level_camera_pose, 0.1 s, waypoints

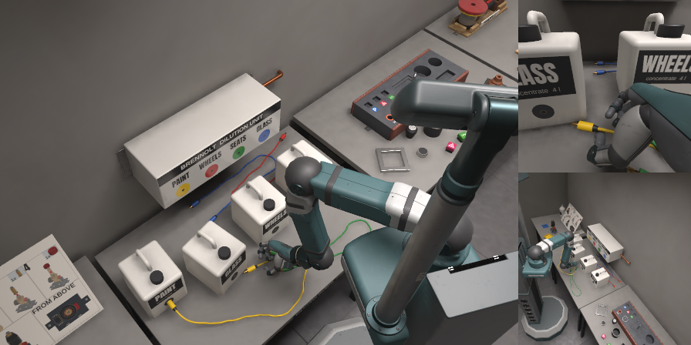R 12 1437 726, -60 77 -25, -37 1 93, 17, tips 17 25 106, 17 70 108, 6 44 74. Base. Camera 1469, 0 79 61, 100 0 0
R503859431440577475463501593017t500500500i500500500m500500500 B500500500

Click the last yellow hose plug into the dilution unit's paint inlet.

R503859432440576476464501593018t500499500i500500499
